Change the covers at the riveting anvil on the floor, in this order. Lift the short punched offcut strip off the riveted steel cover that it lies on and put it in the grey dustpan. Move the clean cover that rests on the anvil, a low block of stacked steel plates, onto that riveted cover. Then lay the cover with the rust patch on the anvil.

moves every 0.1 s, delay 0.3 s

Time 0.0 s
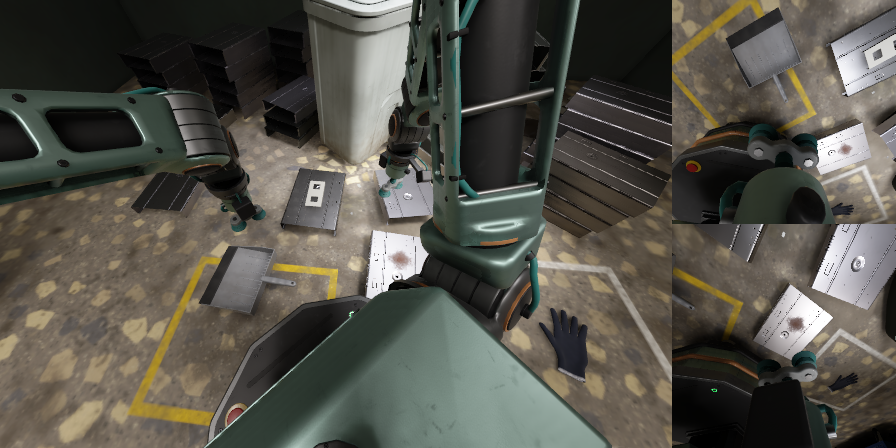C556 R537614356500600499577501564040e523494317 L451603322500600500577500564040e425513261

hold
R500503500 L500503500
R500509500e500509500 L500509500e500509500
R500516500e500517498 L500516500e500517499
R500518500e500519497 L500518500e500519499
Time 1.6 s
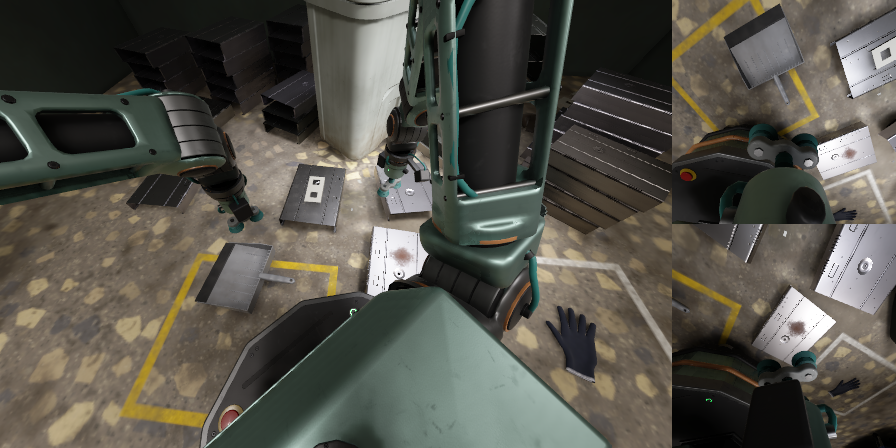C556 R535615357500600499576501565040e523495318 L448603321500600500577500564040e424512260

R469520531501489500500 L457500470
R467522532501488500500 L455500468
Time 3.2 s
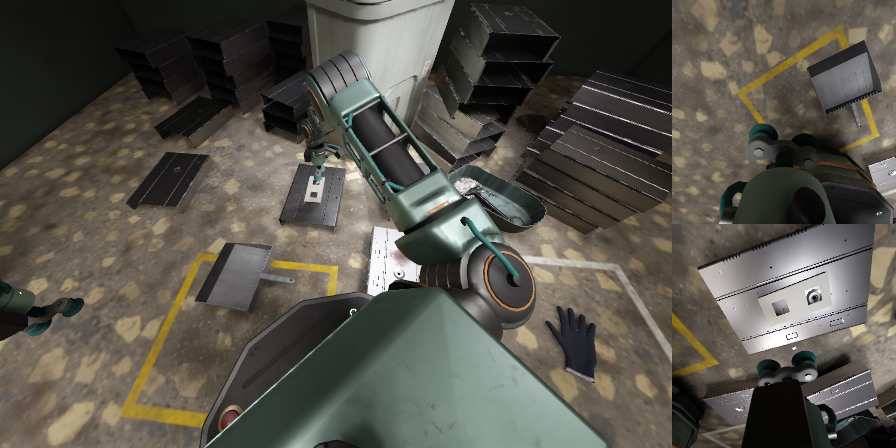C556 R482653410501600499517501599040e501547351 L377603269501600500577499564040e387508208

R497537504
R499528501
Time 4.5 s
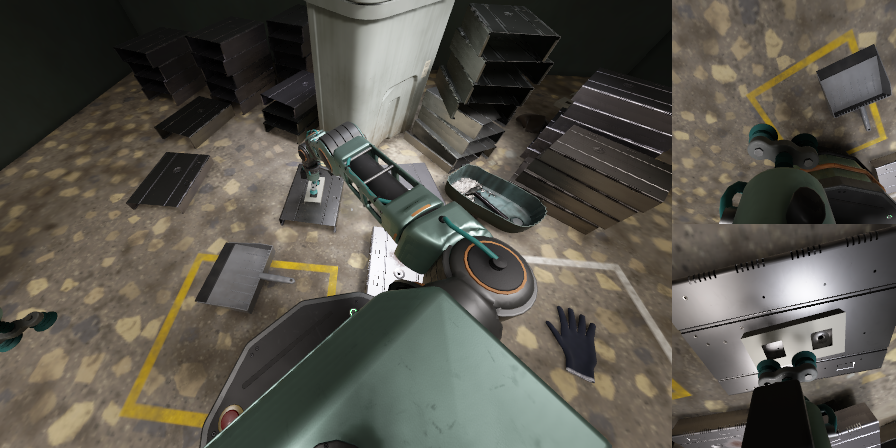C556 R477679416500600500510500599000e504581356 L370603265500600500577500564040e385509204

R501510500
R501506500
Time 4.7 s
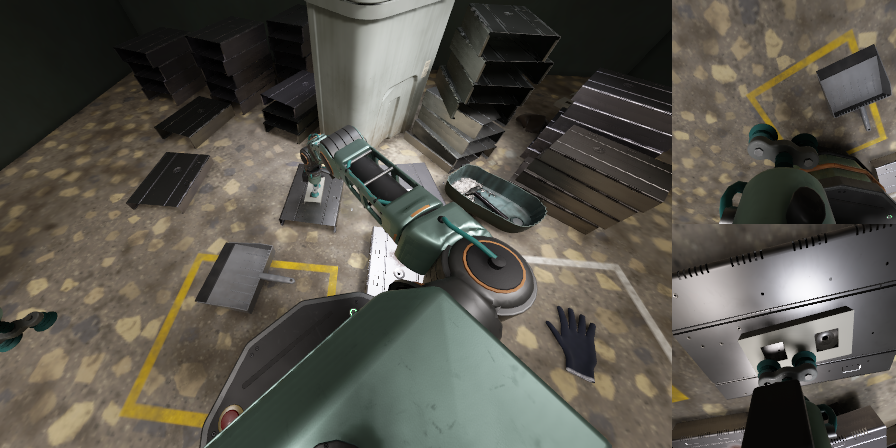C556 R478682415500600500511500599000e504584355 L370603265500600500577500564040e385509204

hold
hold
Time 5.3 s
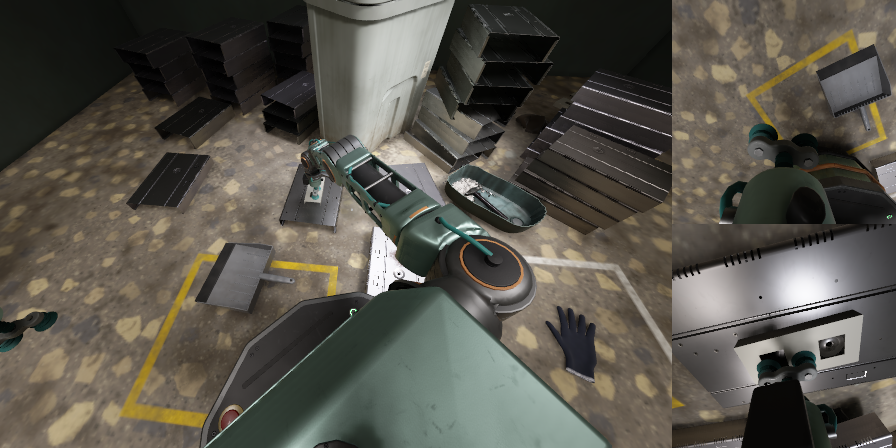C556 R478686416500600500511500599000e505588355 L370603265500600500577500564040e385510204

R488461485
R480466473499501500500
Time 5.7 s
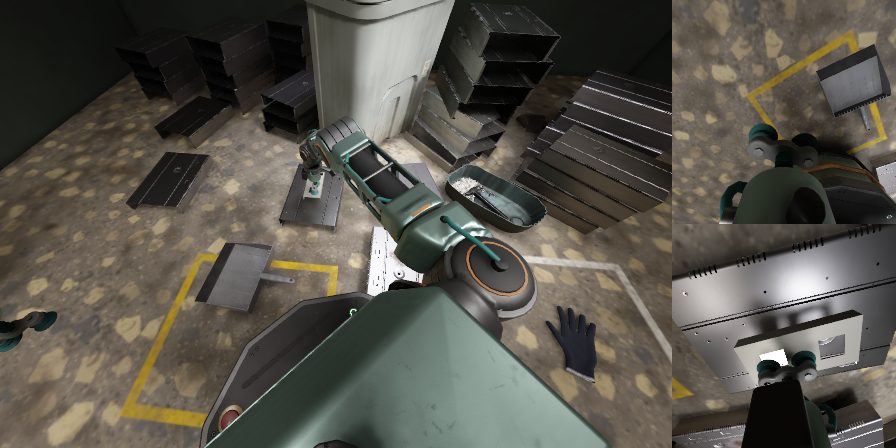C556 R477676414500600501511499599000e502575355 L370603265500600500577500564040e385509204

R468500455
R467501455500501501500
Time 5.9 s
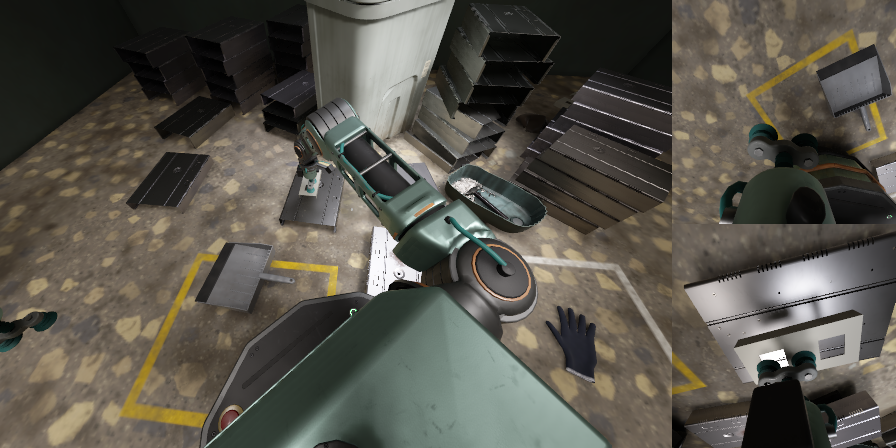C556 R473668409500600501512499599000e497565352 L370603265500600499577500564040e385509204

R467502455
R467502455499501500500
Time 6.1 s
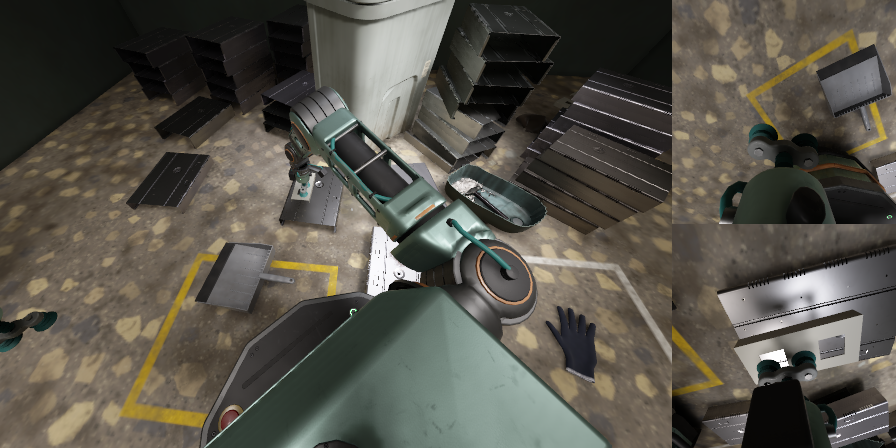C556 R467667399500600500513500599000e491559347 L370603265500600499577500564040e385509204

R468502456499501500500
R467502456
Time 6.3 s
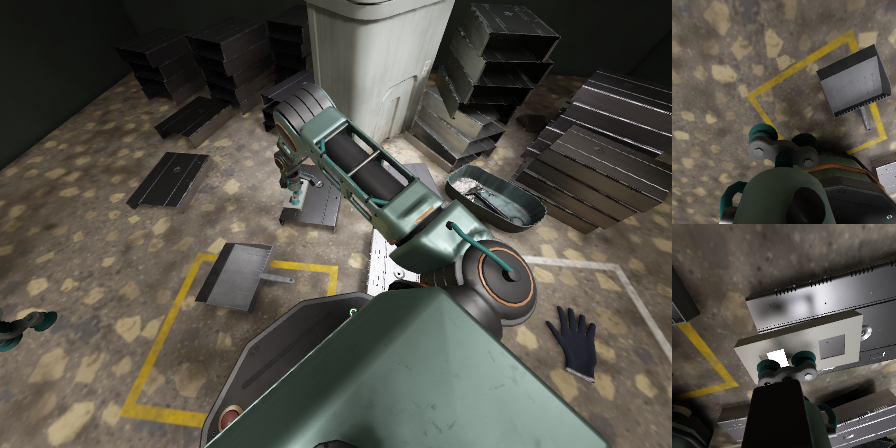C556 R460667390500600500513500599000e486556342 L370603265500600499577500564040e385509204

R467502455500501501500
R468503455e486497481
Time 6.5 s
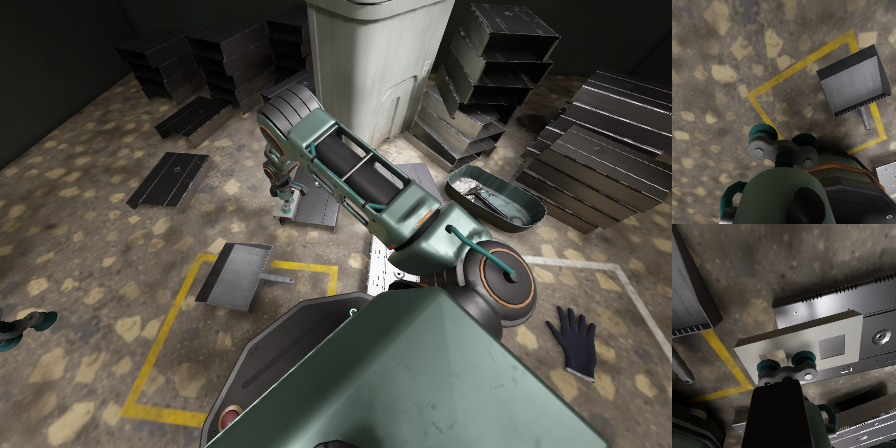C556 R453667380500600500514500599000e481554337 L370603265500600499577500564040e385509204

R468503456e492498488
R468502456499501500500e494501492
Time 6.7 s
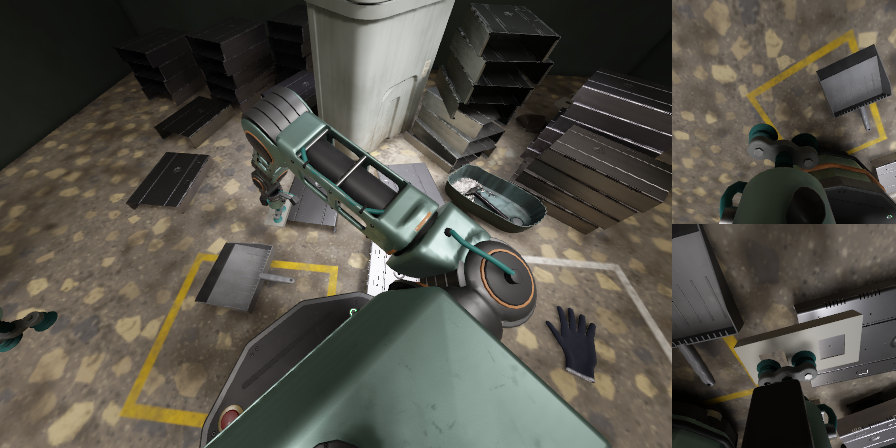C556 R446668370500600500515500599000e477553331 L370603265500600499577500564040e385509204

R468502456e494504493
R467503455500501501500e493507492
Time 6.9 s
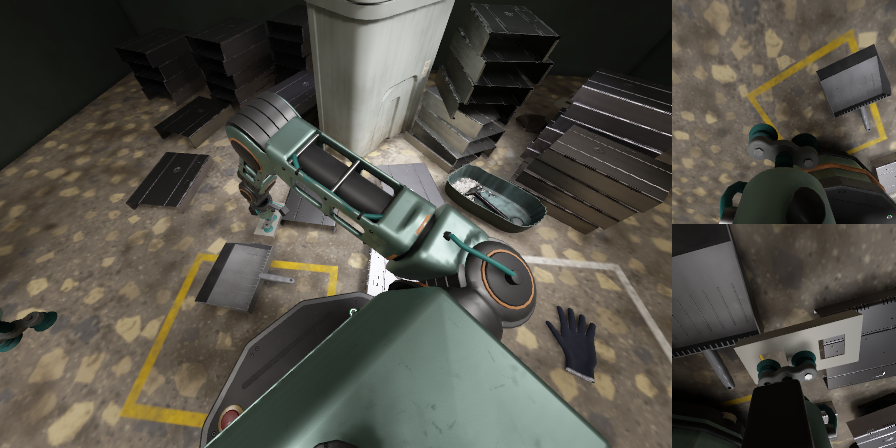C556 R439669360500600500516500599000e473552327 L371603265500600500577500564040e385509204

R467503455e492512492
R468506456e490520491
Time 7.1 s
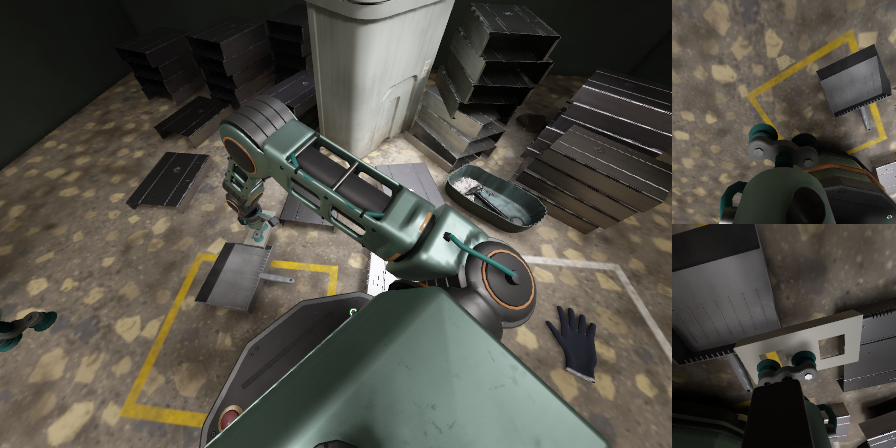C556 R432669351500600500516500599000e472552325 L370603265500600499577500564040e385509204

R471516460500501500500e490529490
R476527466e489539489
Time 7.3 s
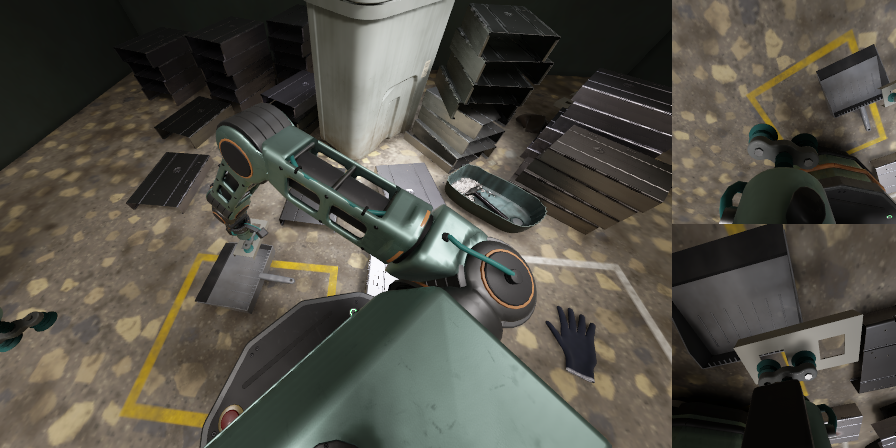C556 R425670341500600500517500599000e470554323 L370603265500600500577500564040e385509204

R485534479e492542490
R492535489e495536489
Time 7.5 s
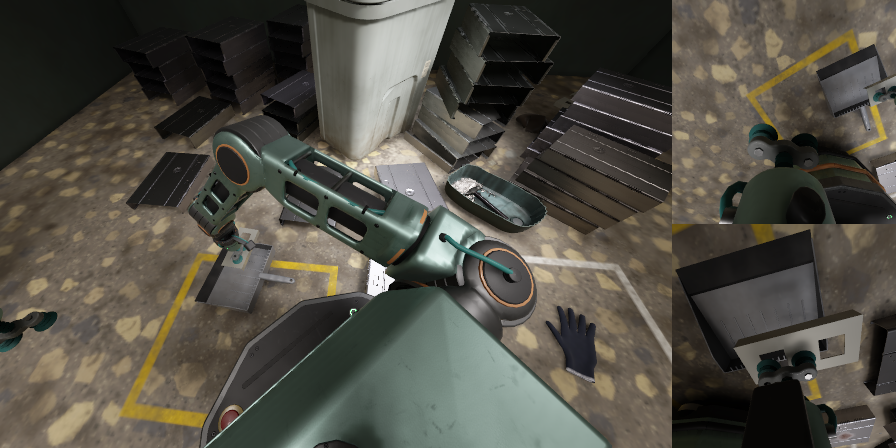C556 R418671332500600500517500599000e468558321 L370603265500600500577500564040e385509204

R497529497e496528492
R499521499
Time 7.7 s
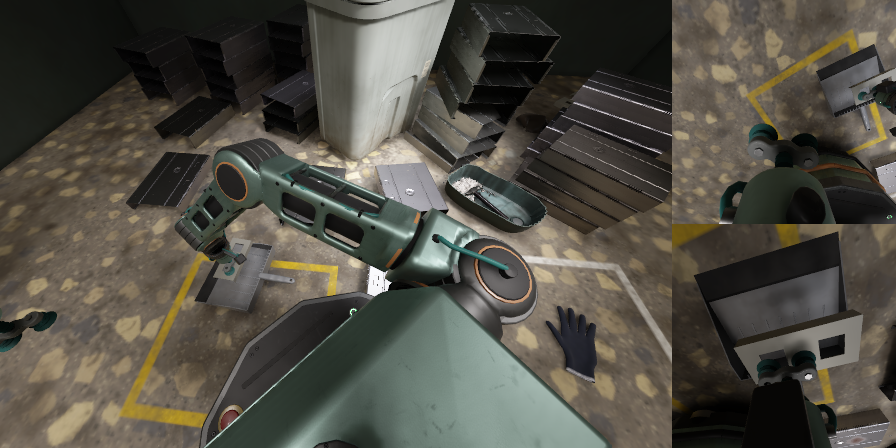C556 R413676324501600500518500598000e466566318 L371603265500600500577500564040e385509204

R500511501
hold
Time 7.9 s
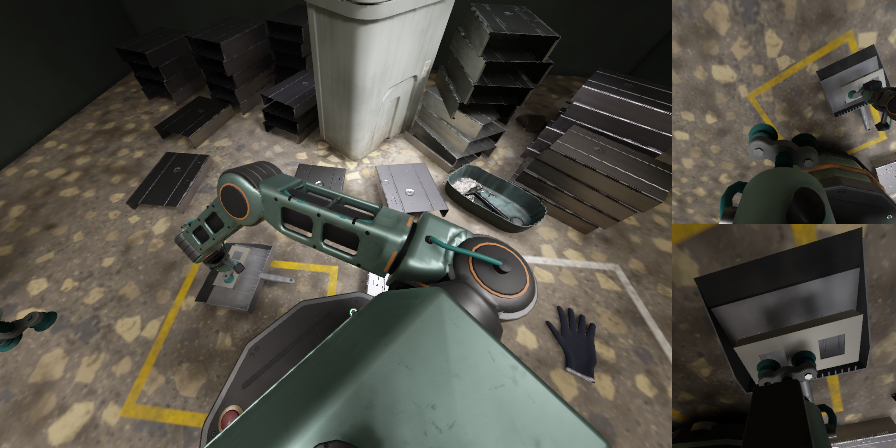C556 R411684321501600500518500598000e464575316 L371603265500600500577500564040e385509204

hold
hold
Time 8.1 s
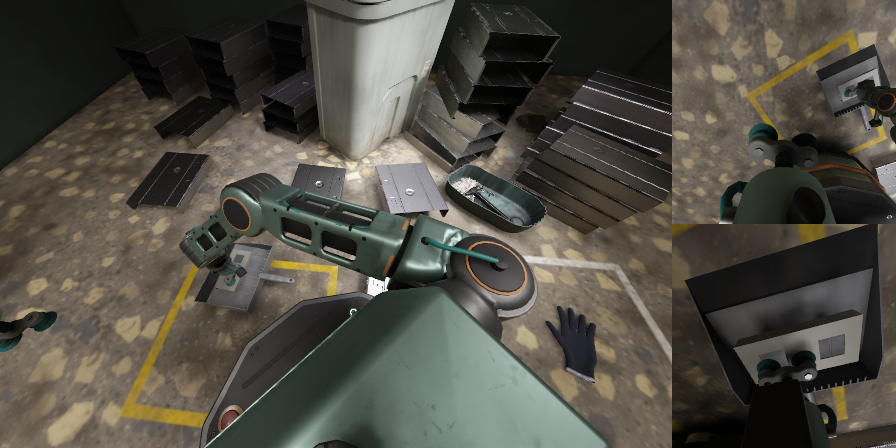C556 R411689321501600500518500598000e464579314 L371603265500600500577500564040e385509204

R500506500
R500513500
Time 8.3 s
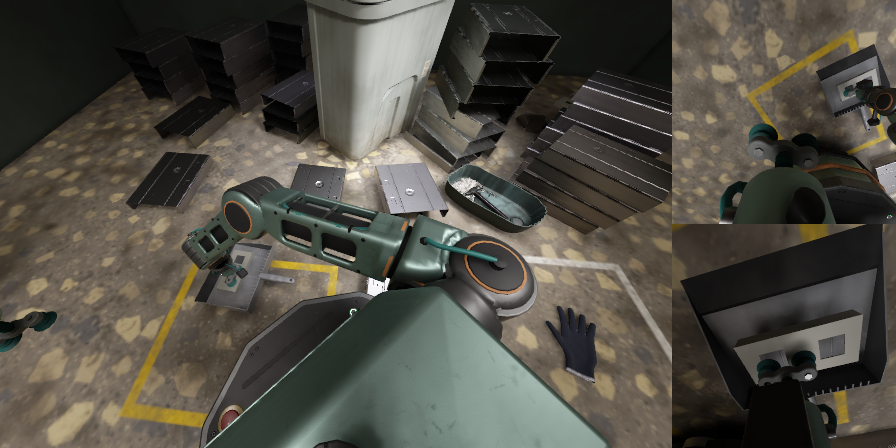C556 R411690321500600500518500598000e464580314 L370603265500600500577500564040e385509204

R500515499
R500513500
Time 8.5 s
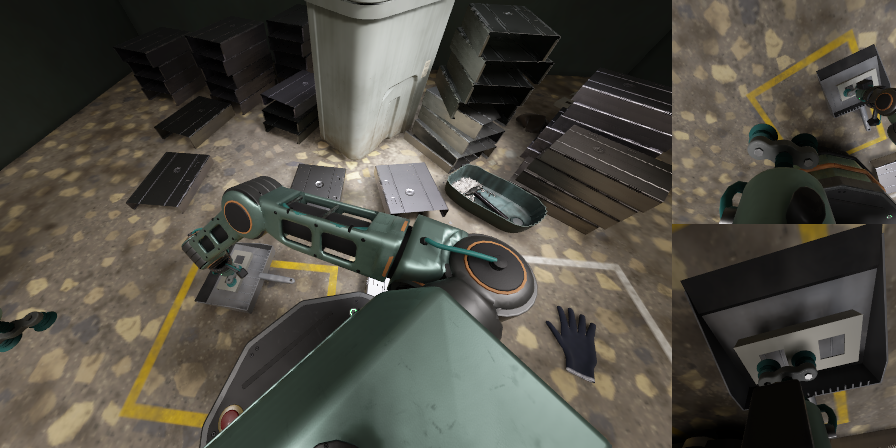C556 R411690321500600500518500598000e464580314 L370603265500600500577500564040e385509204

R500511500
R500508500e503512501
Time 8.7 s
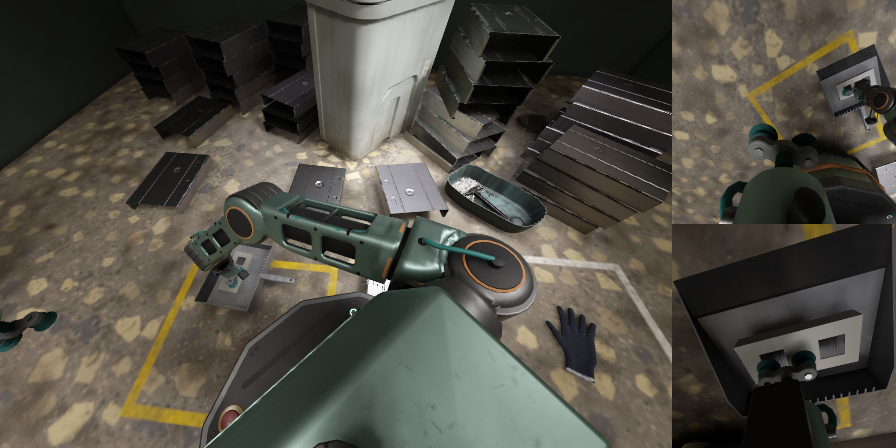C556 R411693321500600500518500598000e464583313 L371603265500600500577500564040e385509204

hold
R501505500500501500530
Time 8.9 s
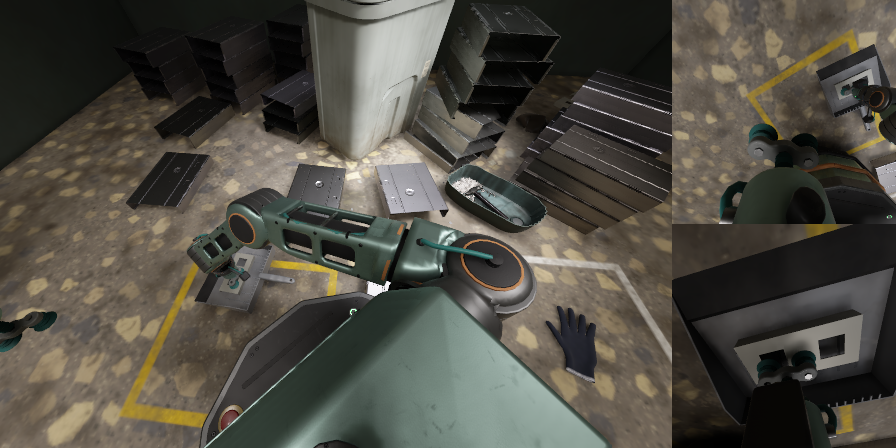C556 R411696321500600500518500598000e464586312 L370603265500600500577500564040e385509204

hold
hold
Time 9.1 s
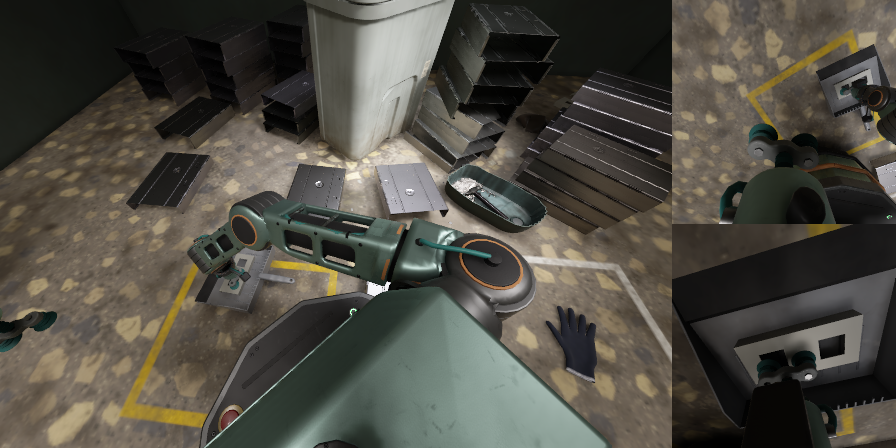C556 R411697321500600500518500598000e464588313 L370603265500600500577500564040e385509204

hold
hold
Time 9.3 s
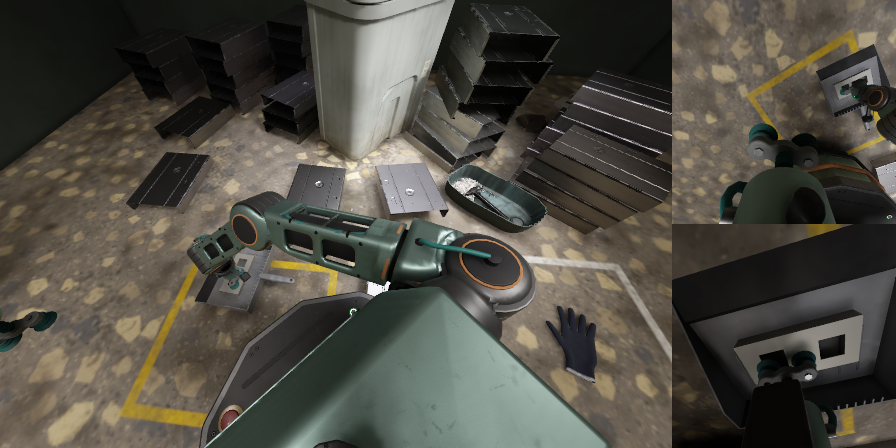C556 R411697321500600500518500598000e465588313 L370603265500600500577500564040e385509204

hold
hold
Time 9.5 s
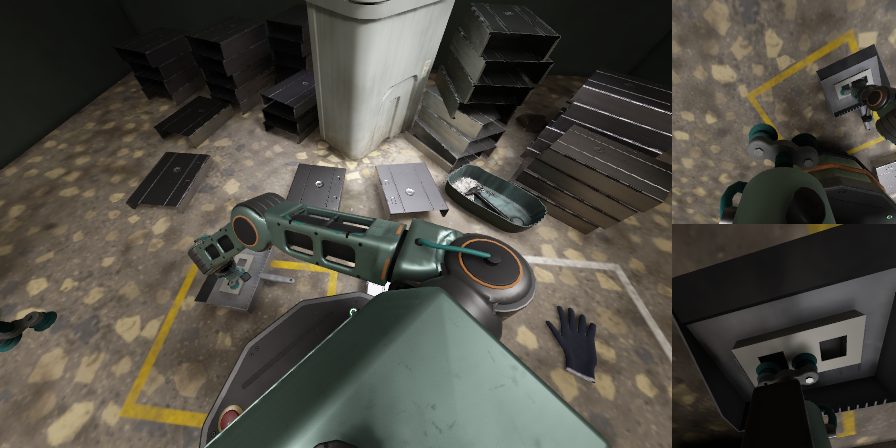C556 R411698321500600500519500598040e465589312 L371603265500600500577500564040e385509204

R499491500
R499481500
R500470500
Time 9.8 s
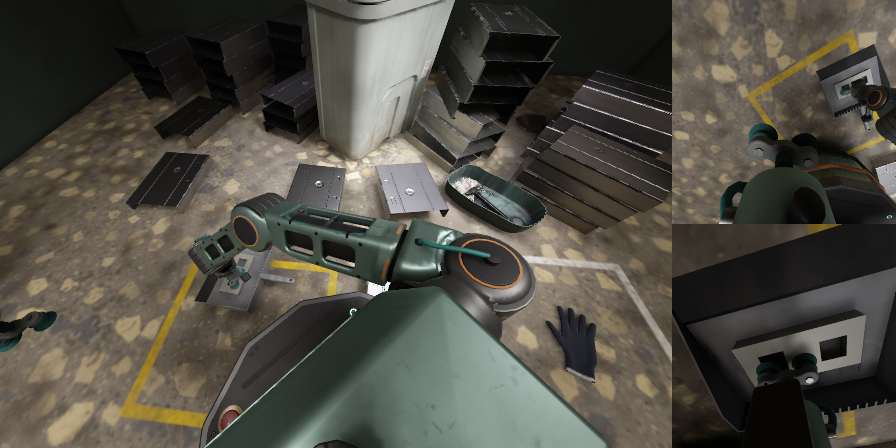C556 R411698321500600500519500598040e465589313 L370603265500600500577500564040e385509204

R501462501
R502453501
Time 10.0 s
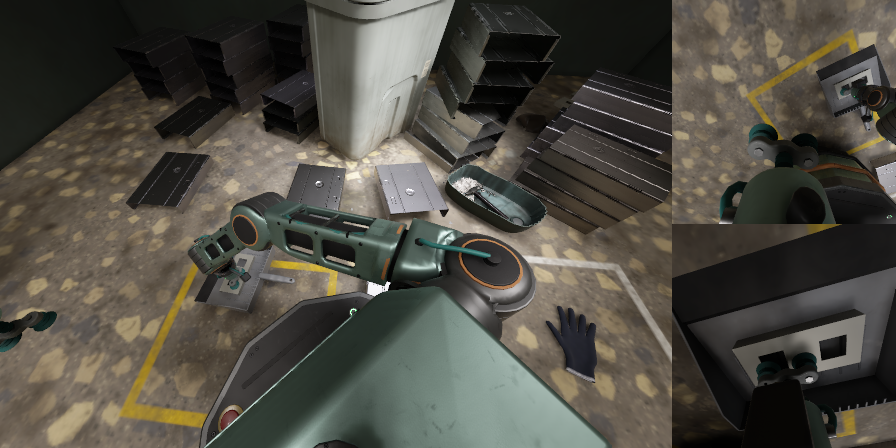C556 R411696321500600500519500598040e465588313 L371603265500600500577500564040e385509203

R503448502
R511449507499503500500
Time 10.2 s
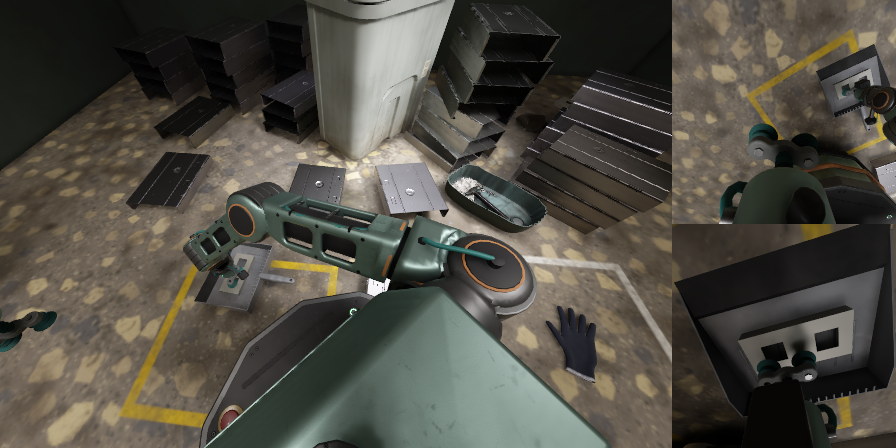C556 R411690321500600500519500598040e465581315 L371603265500600500577500564040e385509204

R521454512499506499500
R534469519500509499500
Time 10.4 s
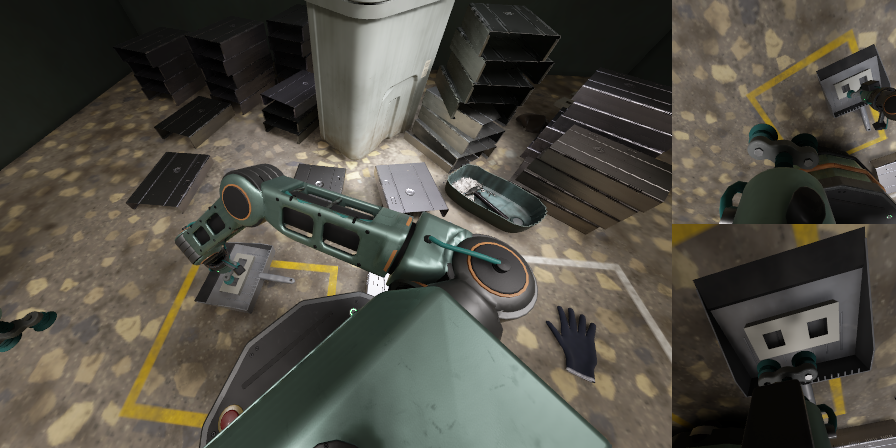C556 R411681321500600501519499598040e465572317 L371603265500600499577500564040e385509204

R543484525500511499500
R548494528500513499500e531485534
